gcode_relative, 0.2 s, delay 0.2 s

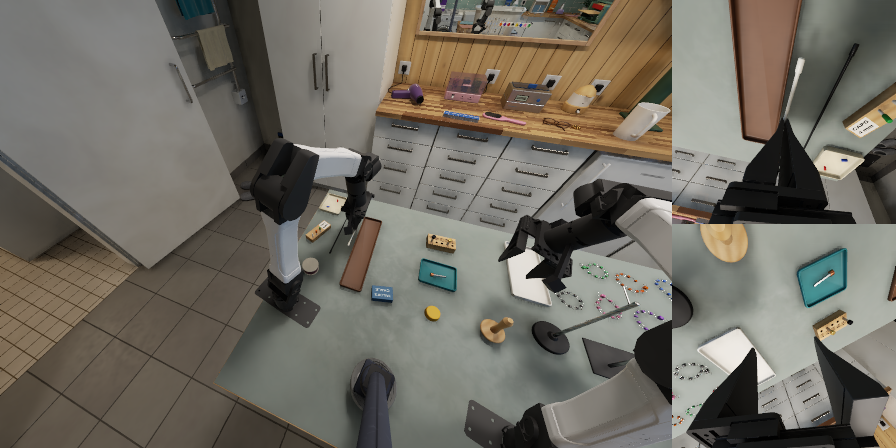R 390 -201 145, 15 29 -95, -3 96 29, 75. L 362 236 63, 16 -7 -98, -15 98 -10, 3. Camera -93 40 643, 56 34 -75, 51 -86 0

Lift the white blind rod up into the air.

T1 G91 G1 X-2.7 Y39.8 Z7.7 A6.6 B-2.9 C-0.4 S75.0
T2 G91 G1 X-5.5 Y-43.0 Z14.5 A-7.3 B-0.5 C-0.1 S0.0
